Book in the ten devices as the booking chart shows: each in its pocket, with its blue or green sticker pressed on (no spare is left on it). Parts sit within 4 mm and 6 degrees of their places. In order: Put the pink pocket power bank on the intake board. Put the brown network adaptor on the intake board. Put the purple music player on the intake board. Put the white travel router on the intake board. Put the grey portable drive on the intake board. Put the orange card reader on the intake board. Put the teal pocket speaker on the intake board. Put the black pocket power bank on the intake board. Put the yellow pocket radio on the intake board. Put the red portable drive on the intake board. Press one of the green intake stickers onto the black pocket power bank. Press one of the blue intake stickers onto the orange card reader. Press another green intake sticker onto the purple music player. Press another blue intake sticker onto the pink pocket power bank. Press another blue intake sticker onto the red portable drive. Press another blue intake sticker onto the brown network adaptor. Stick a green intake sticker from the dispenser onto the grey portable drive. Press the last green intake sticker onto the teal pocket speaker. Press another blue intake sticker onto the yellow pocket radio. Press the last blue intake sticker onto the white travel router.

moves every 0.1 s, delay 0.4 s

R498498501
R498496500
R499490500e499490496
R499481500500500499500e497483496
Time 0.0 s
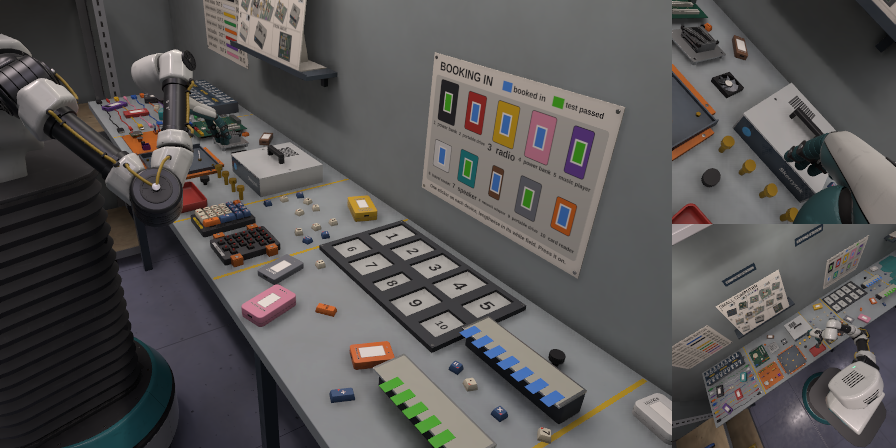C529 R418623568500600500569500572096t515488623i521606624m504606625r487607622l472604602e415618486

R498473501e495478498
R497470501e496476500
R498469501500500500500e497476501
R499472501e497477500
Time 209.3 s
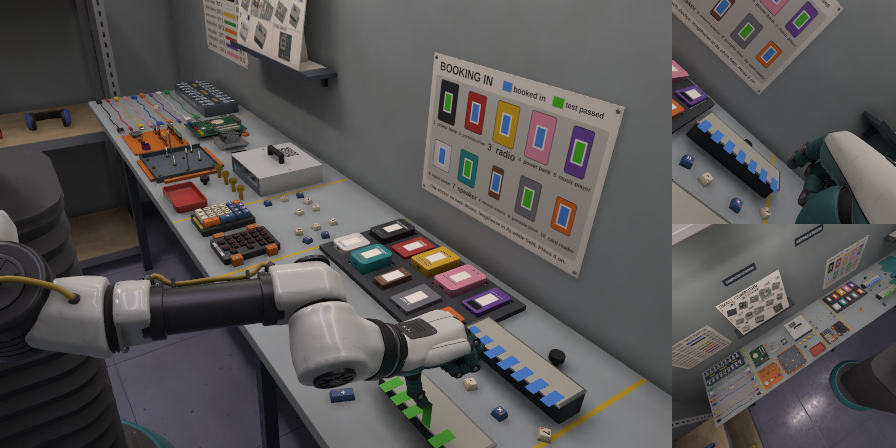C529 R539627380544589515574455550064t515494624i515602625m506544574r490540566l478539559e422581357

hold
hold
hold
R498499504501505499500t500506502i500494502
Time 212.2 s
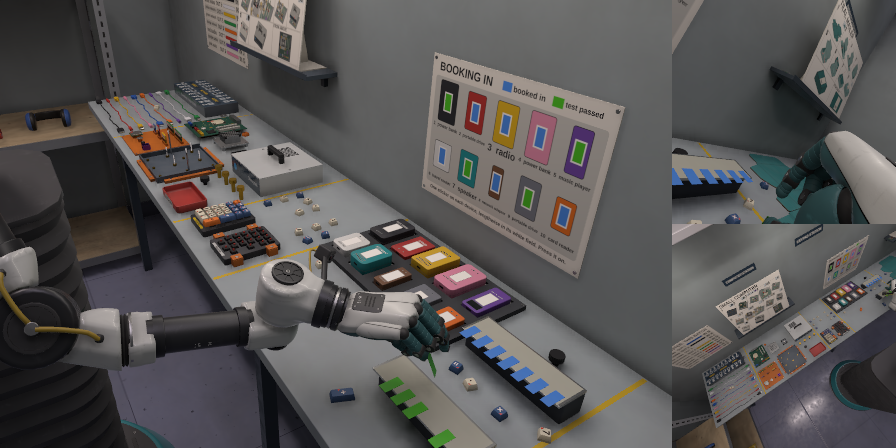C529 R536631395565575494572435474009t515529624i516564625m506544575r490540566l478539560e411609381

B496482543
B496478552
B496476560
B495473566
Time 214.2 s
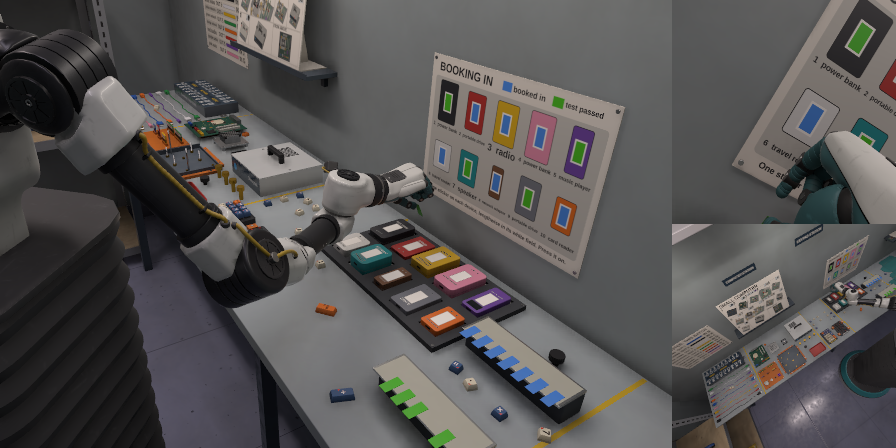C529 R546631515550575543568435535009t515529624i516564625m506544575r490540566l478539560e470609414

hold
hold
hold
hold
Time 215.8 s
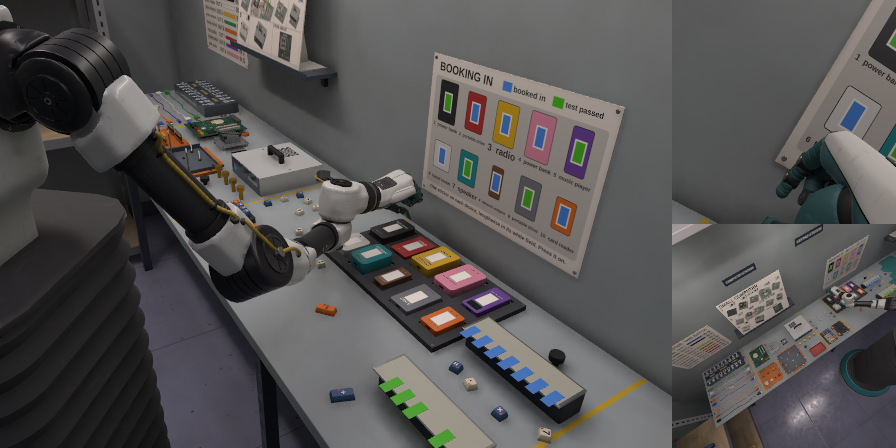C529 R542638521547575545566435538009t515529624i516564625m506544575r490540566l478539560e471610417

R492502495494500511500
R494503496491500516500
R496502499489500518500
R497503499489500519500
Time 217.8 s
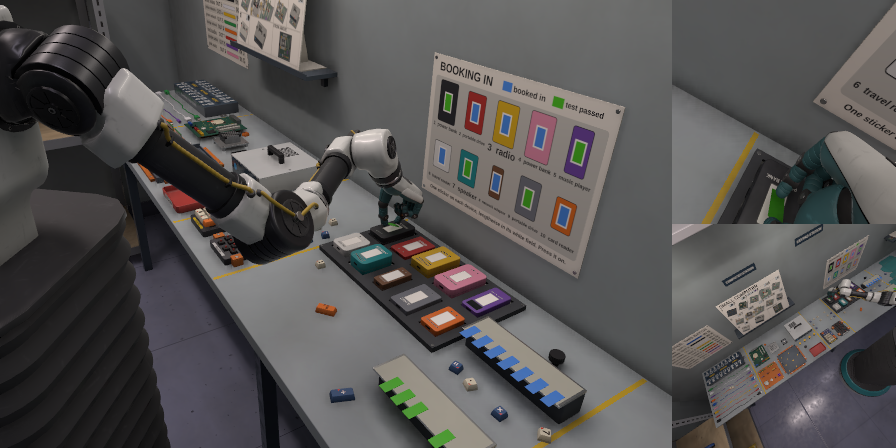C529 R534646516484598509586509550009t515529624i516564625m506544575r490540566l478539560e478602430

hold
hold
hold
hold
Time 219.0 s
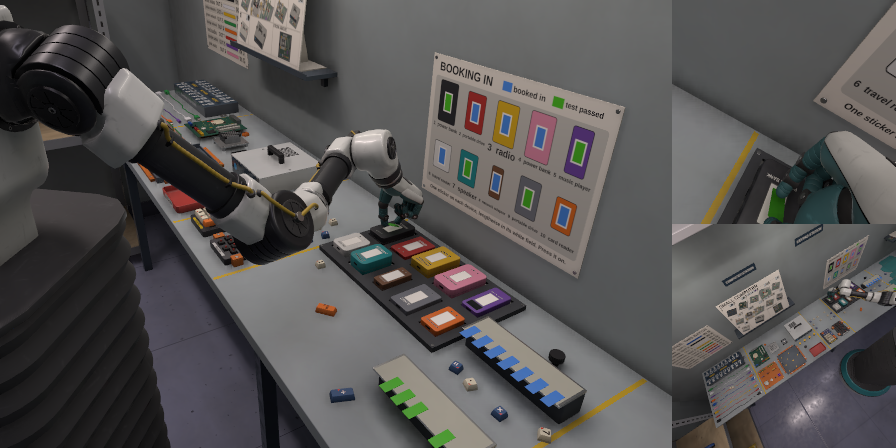C529 R534646516484598509586509550009t515529624i516564625m506544575r490540566l478539560e478602430

hold
hold
hold
hold
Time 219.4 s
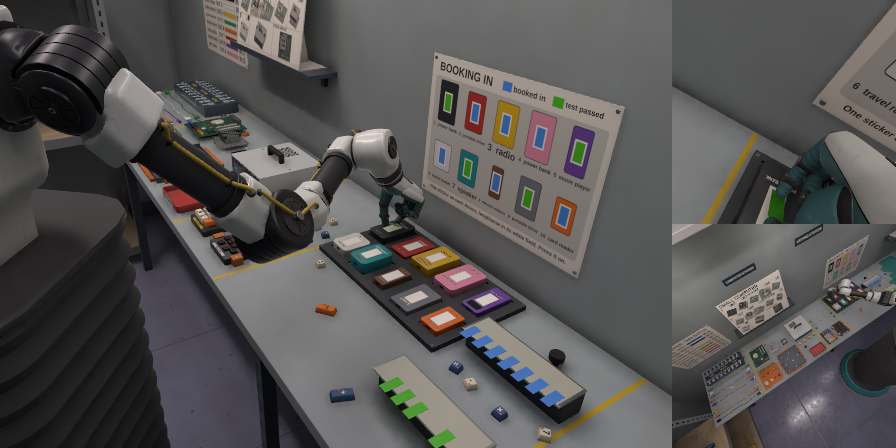C529 R534646516484598509586509550009t515529624i516564625m506544575r490540566l478539560e478602430

hold
hold
hold
hold
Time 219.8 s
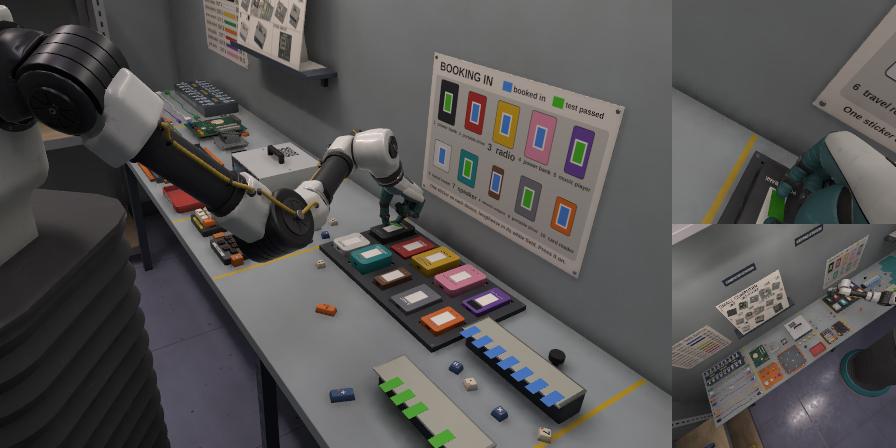C529 R534646517484598509586509550009t515529624i516564625m506544575r490540566l478539560e478601430

hold
hold
hold
R498501499
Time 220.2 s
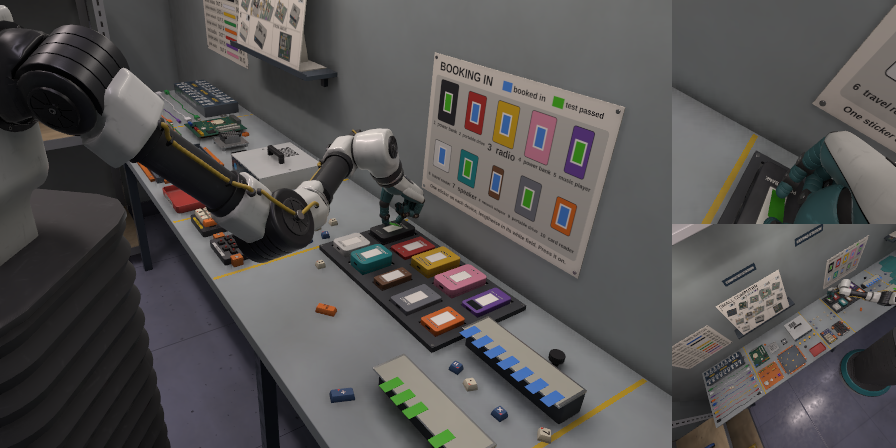C529 R534646517484598509586509550009t515529624i516564625m506544575r490540566l478539560e478601430

R498504499499500501500
R499505499497500505500
R501502500494500509500
R501503500493500512500
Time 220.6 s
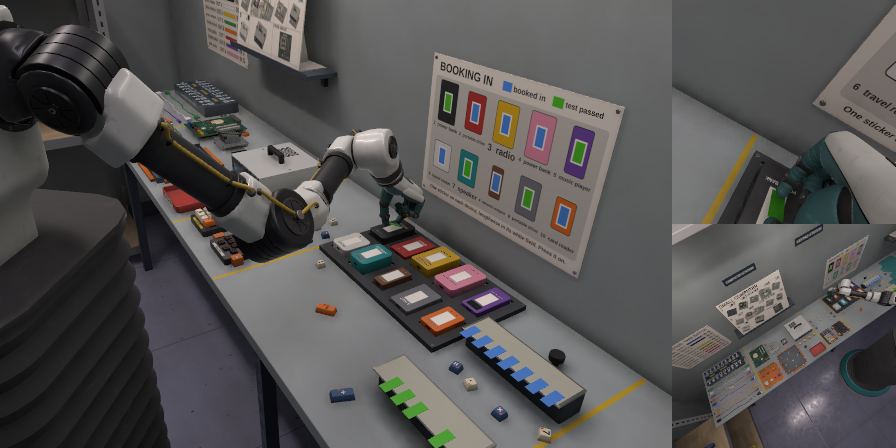C529 R534646517484598509586509550009t515529624i516564625m506544575r490540566l478539560e478601430

R500503500493500512500i499501501
R498505499495500508500
hold
R495499497i499503501
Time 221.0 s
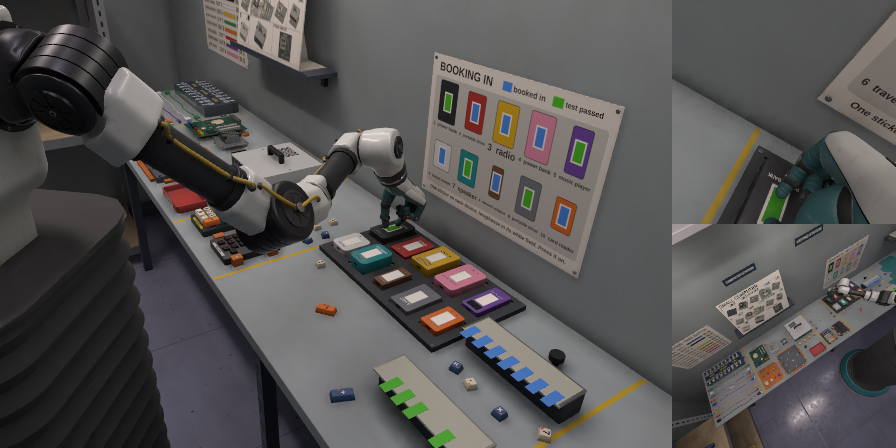C529 R534647517476597505585518549009t515529624i516563625m506544575r490540566l478539560e478600434

R493493496i499504501
R491493494i499504501
R491495493i499502500
R493503494i500500499
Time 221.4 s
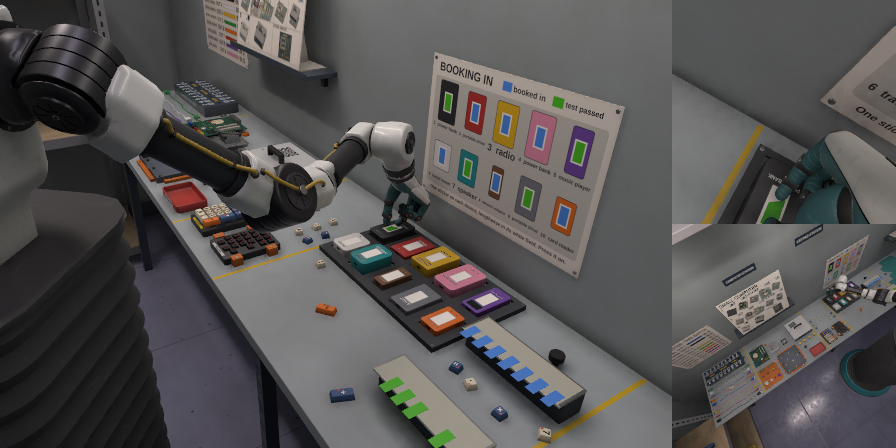C529 R535647517469595500583527548008t515529624i515562625m506544575r490540566l478539560e479595441

R496508497i500499499
R498508499i500499500
R497504499
R496498499
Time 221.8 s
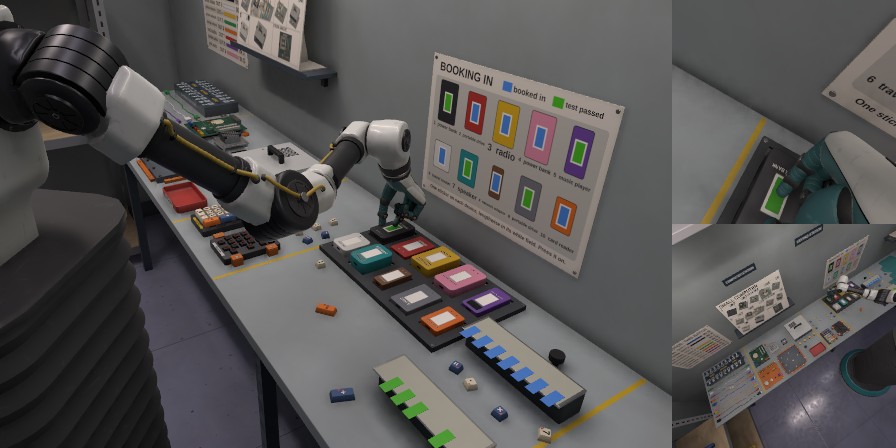C529 R532646515468595499583528548010t515529624i515565626m506544575r490540566l478539560e479597438

R497491499i500503501
R498485500500499494500
R499481501502498485500i500501500
R497481501503498480500
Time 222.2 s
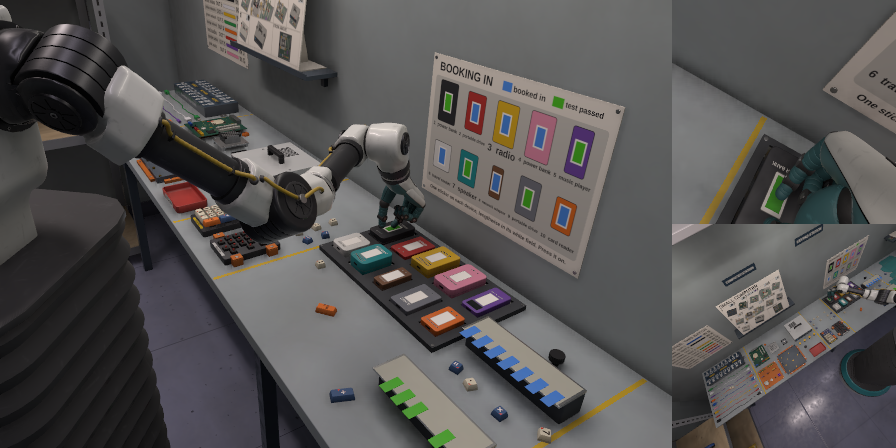C529 R532647515469595500583528548009t515529624i515562625m506544575r490540566l478539560e479597437

R497482501503498480500
R499483502503498480500
R500485502502498482500
R499490501502499488500
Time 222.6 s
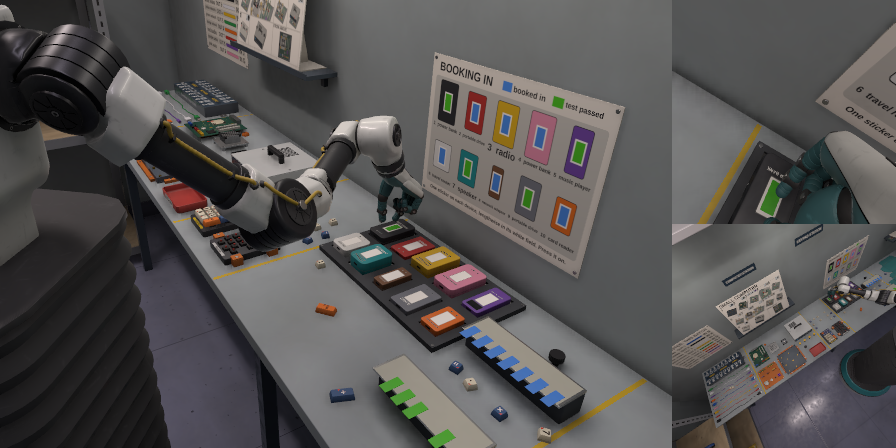C529 R532642515480598500585517549010t515529624i515564626m506544575r490540566l478539560e479599434

R499495500501499495500
hold
hold
hold
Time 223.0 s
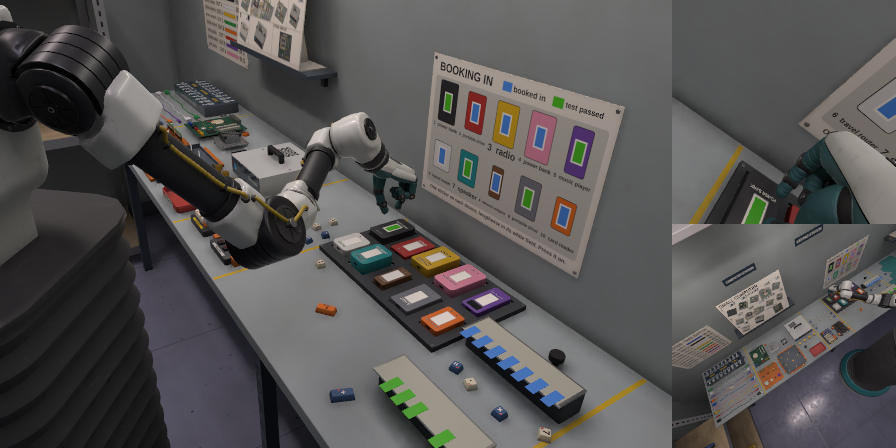C529 R533636516506600504585493552010t515529624i515564626m506544575r490540566l478539560e475604430

Rt500496501i499506501
Rt500486502i499515502
Rt500472502i499529501
Rt500467499i499532498
Rt501475497i501523496
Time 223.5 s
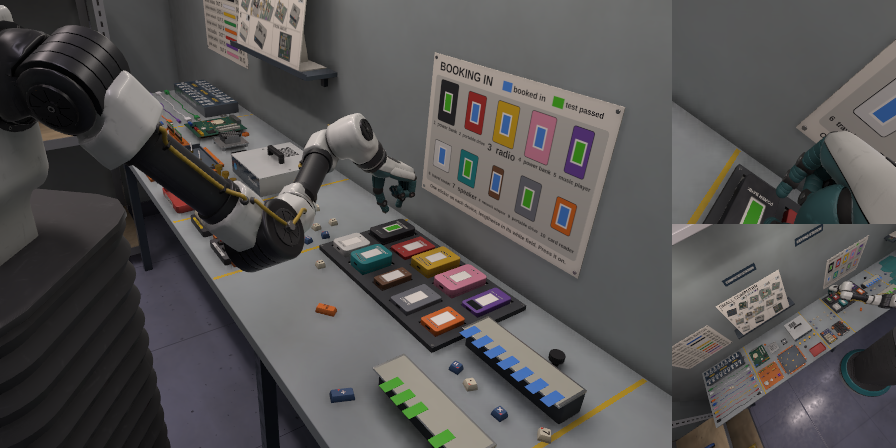C529 R533636516508600505585491552010t515529624i515565626m506544575r490540566l478539560e474605429

Rt500484496i501513496
hold
hold
hold
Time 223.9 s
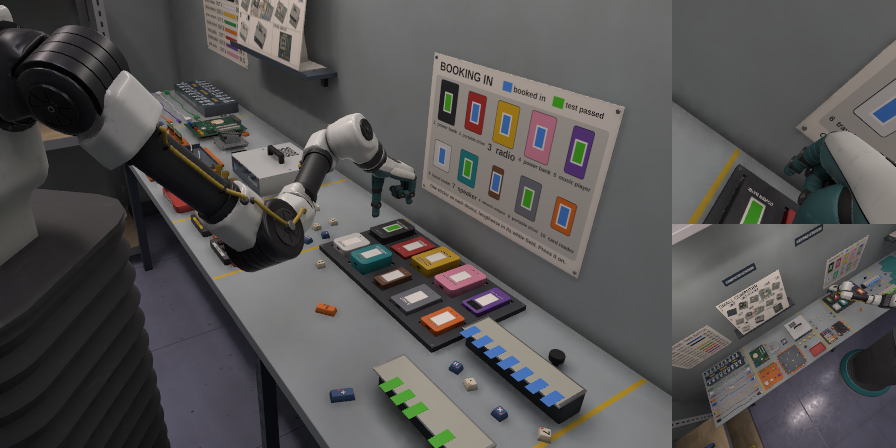C529 R533636516508600505585491552057t515499626i514597626m506544575r490540566l478539560e474605429

hold
hold
hold
hold
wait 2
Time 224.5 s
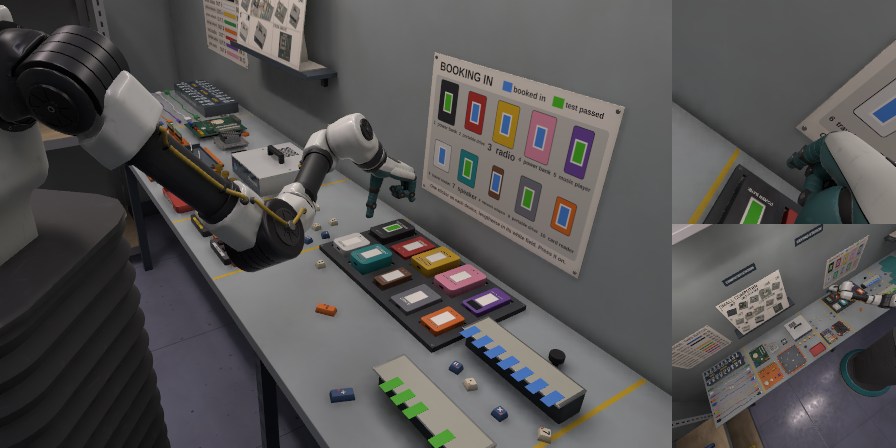C529 R533636516508600505585491552070t515488623i515601625m506544575r490540566l478539560e474605429

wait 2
R493498490502495495500t500516501i500489500
R486498480505491490500t500517499
R482498473506488487500t500515497i500490499
R481498472507487486500t500510491i500490488
R481499473506486486500t501511484i501488482
R481499473506486487500t501511486i501490484
R482499475506486487500t500507494i500496496
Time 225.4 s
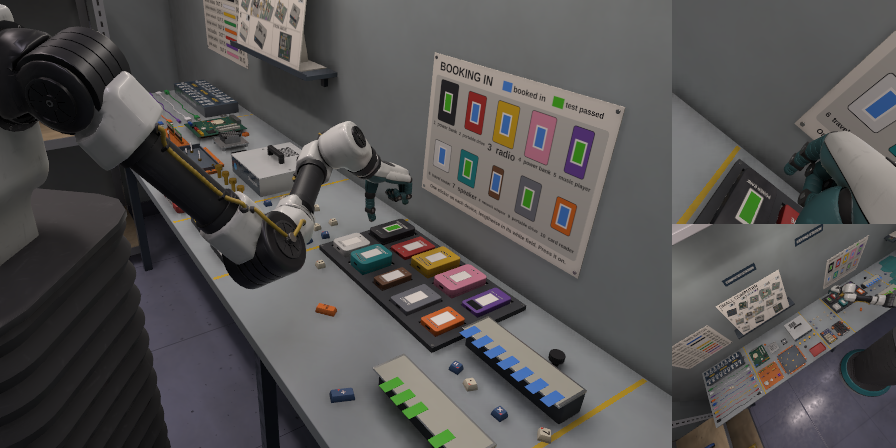C529 R530636512516598510579482558050t515503623i515591625m506544575r490540566l478539560e475606420

R484499478506488489500t499502499i499499501m500500498r500500498l501500498
R489500486504492493500t500503499i500497499m500500499r500500499l501500500
Ri501498497
R498499501m500500501r500500501l500500501
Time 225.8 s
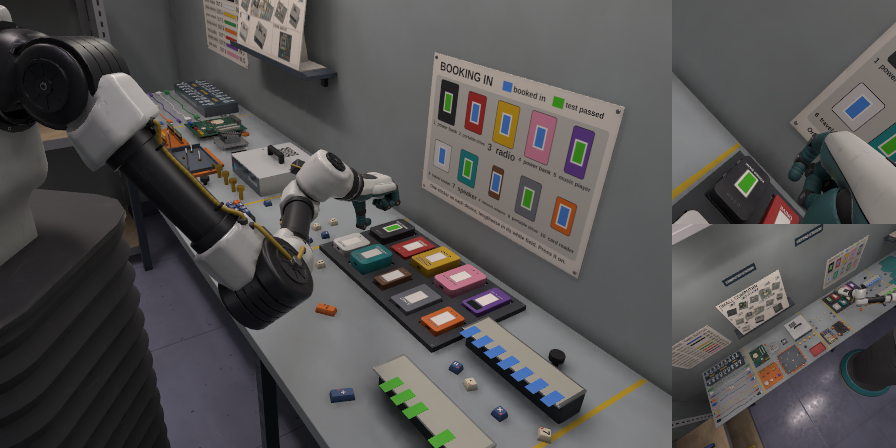C529 R524635501531592522562463569029t516516608i516577608m506544575r490540566l478539560e479604397

R499499502t500500499i500498499
Rt500501499i500497499m500500498r500500498l500501498
Rt500499500i500499500m500500501r499500500l500500499
Rt500502500i500499500m500500499r500500499l500500499
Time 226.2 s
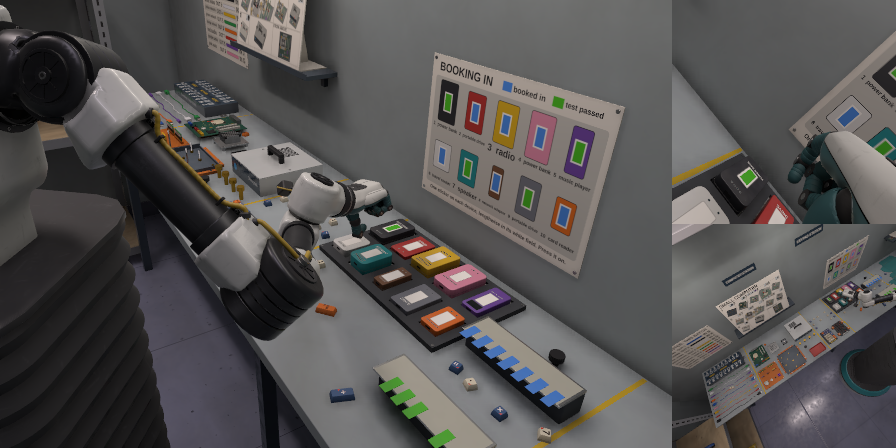C529 R521636496536588530552454572025t516519607i516575607m506544573r490540565l479539560e482597385

R500499501t501500500m500500501r500500501l500500501
Ri500501501
Ri500501501m500500501r500500501
hold
hold
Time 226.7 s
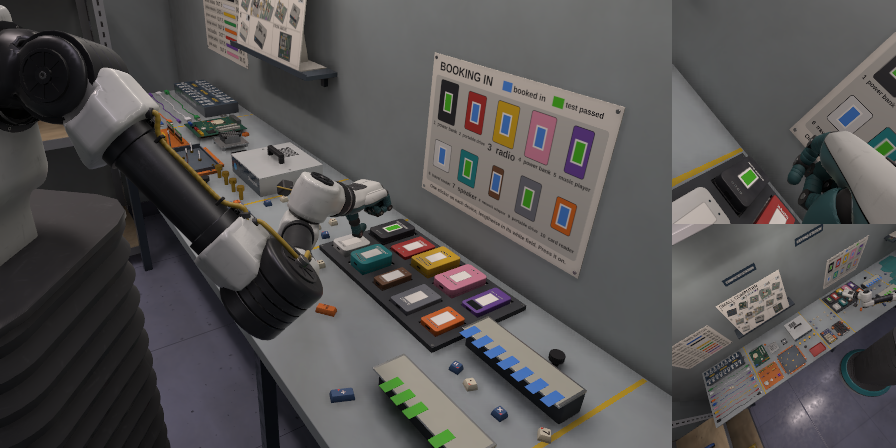C529 R521636497536588530552454572023t516520606i517573607m506544574r490540565l478539559e482597385

B499499499
B496496496
B493491491
B489486485
B484481481
B481478477
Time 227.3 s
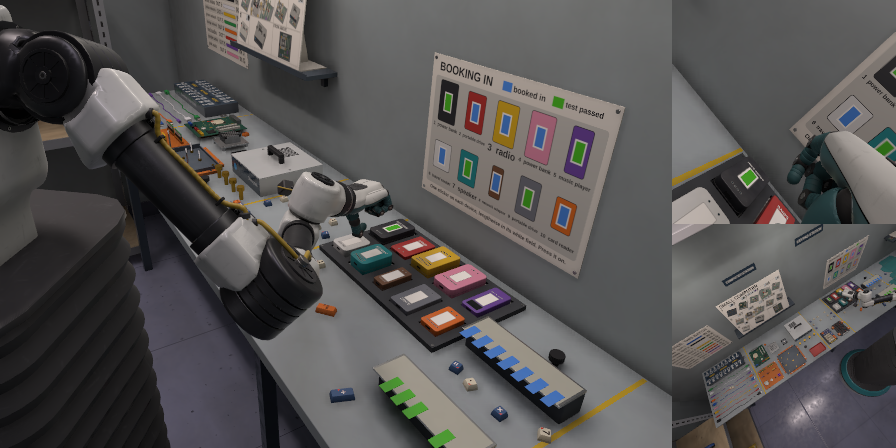C529 R521636497536588530552454572023t517520606i517574608m506544574r490540566l478539559e482597385

B478475474
B476472471
B474470469
B473469467
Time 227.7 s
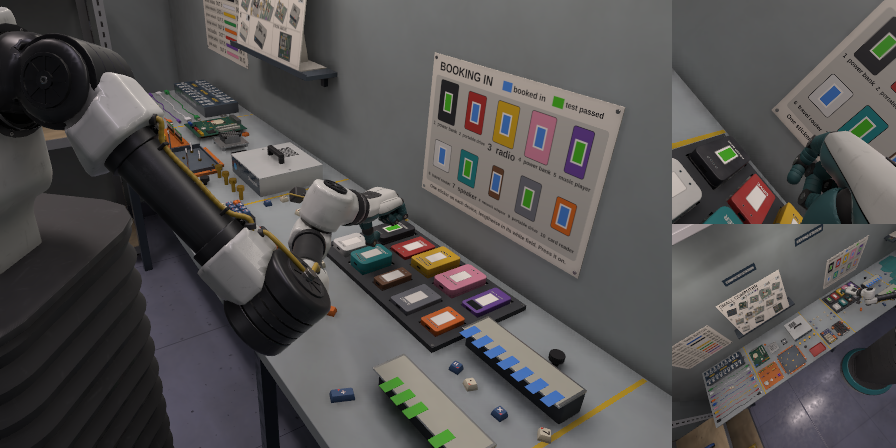C529 R530636486537588528555455570023t517520606i517574608m506544574r490540566l478539559e486597375

B473469467
B473469467
B473470468
B475471470
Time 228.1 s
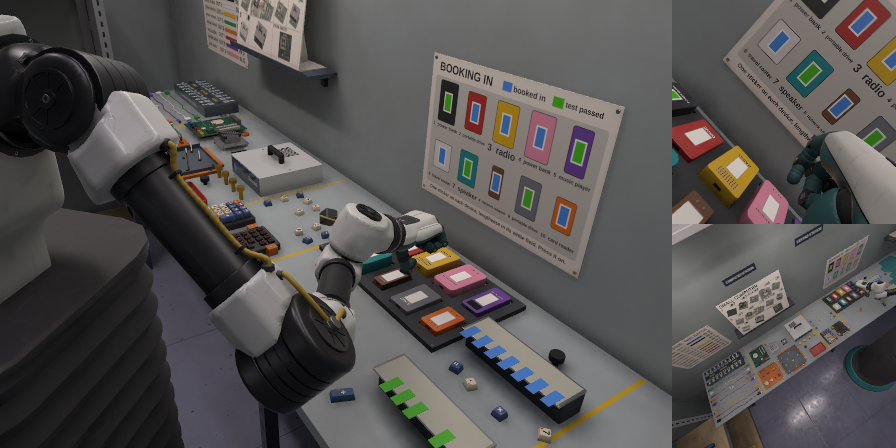C529 R545636460539588525561455565023t517520606i517574608m506544574r490540566l478539559e492597354

B477473472
B480476475
B483480479
B486484483
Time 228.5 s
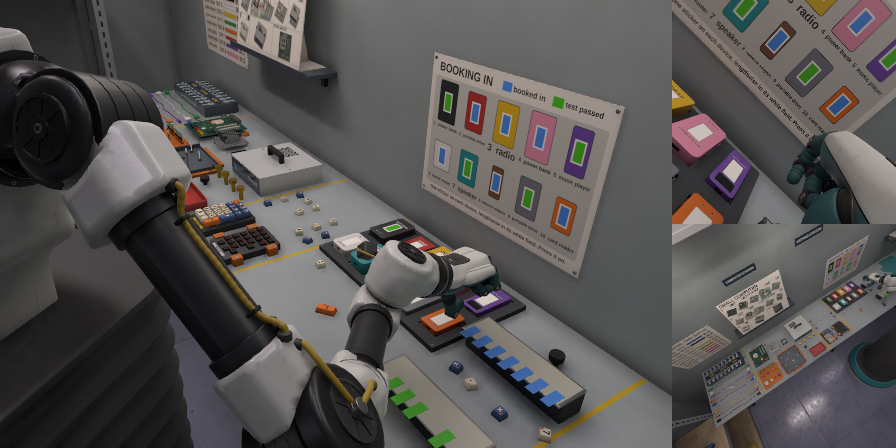C529 R561636429542588521567455559023t517520606i517574608m506544574r490540566l478539559e497597329

B490488487
B494493492
hold
hold
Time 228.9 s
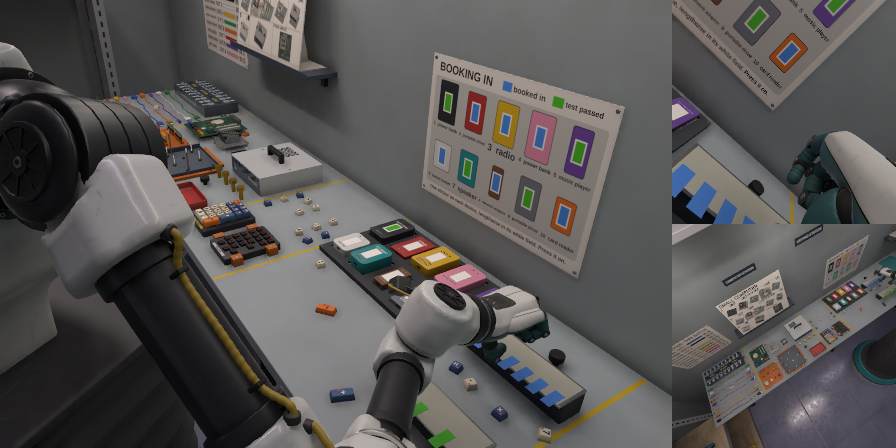C529 R571636404543588518571454553023t517520606i517574608m506544574r490540566l478539559e500597309

hold
hold
hold
hold
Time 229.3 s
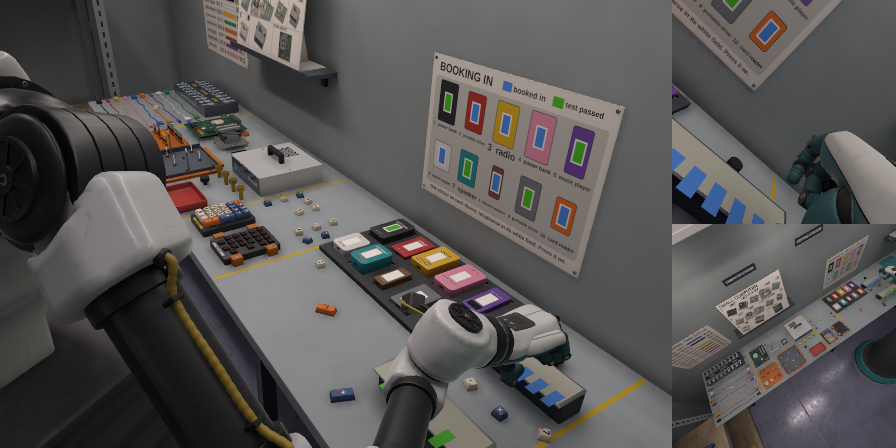C529 R573636395544588517573454551023t517520606i517574608m506544574r490540566l478539559e500597303

hold
hold
hold
R500509499
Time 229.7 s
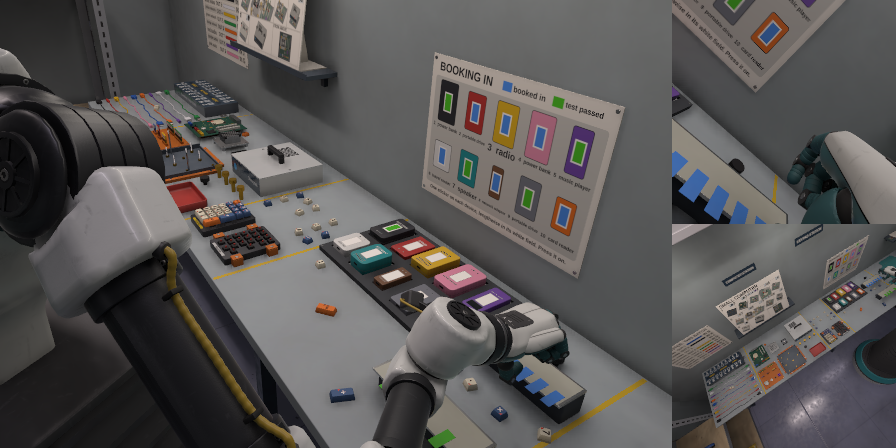C529 R573636396544588516573454551023t517520606i517574608m506544574r490540566l478539559e500597303

R502518496500501500500
R503524495
R502522496500501500500
R502519498
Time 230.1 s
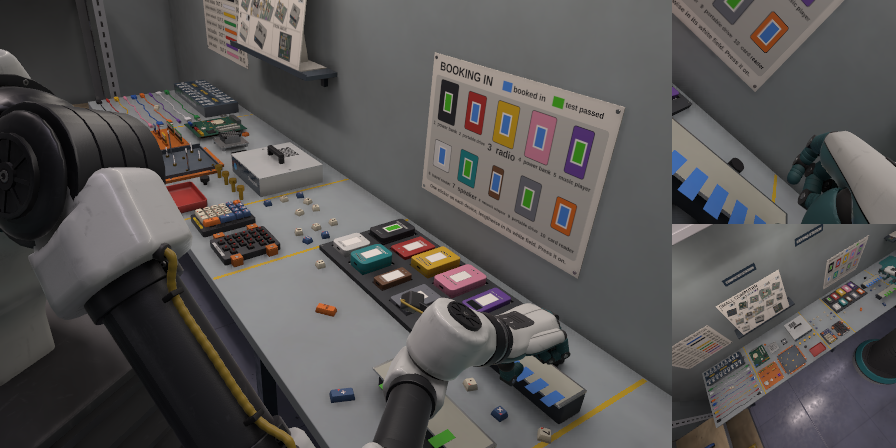C529 R573636396544588516573454551023t517520606i517574608m506544574r490540566l478539559e500597303

R503515501
R506510504
R508505506
R506499505
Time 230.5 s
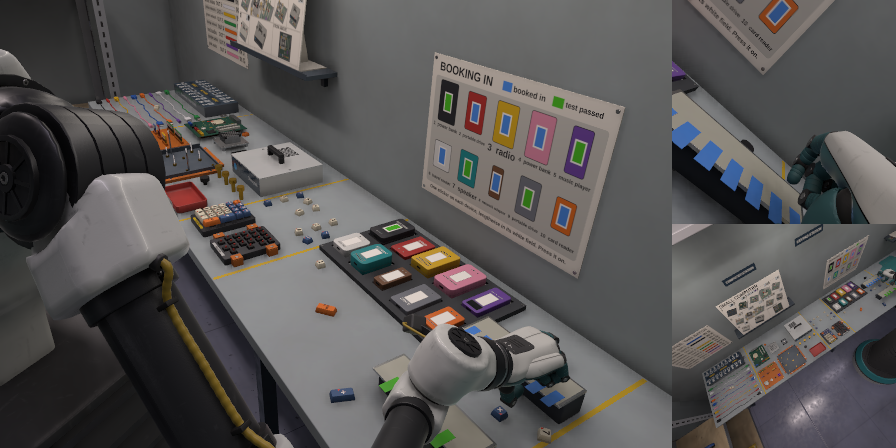C529 R574645394544589516573455550023t517520606i517574608m506544574r490540566l478539559e496602305

R502496503
R500492501
R500488501
R500484501
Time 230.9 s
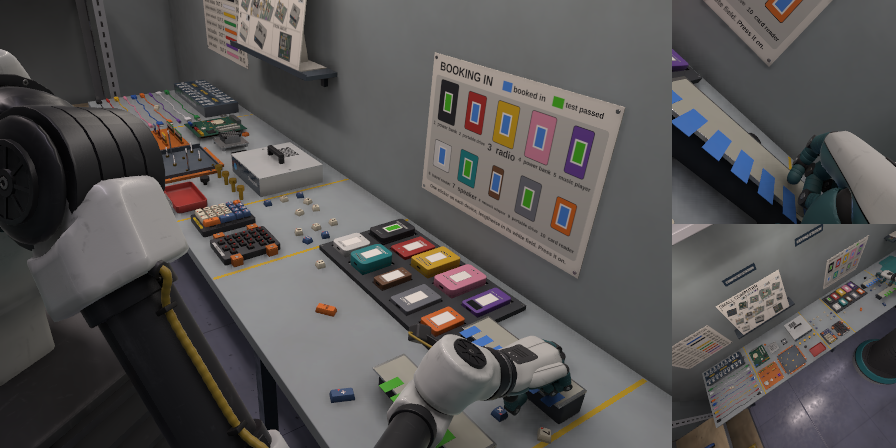C529 R577649395544589516574455550023t517520606i517574608m506544574r490540566l478539559e494605309

R501479502
R504471504
R507463505
R507459505
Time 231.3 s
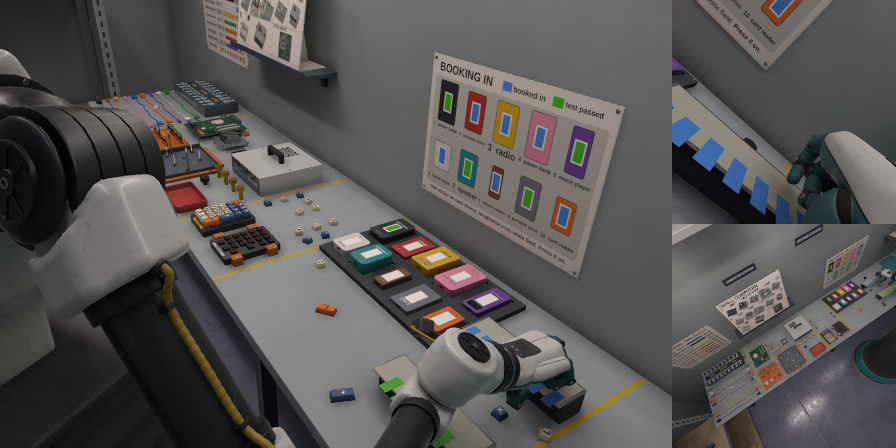C529 R578646395544588516573455550024t517520606i517574608m506544574r490540566l478539559e495605309

R505462504
R503475503
hold
hold
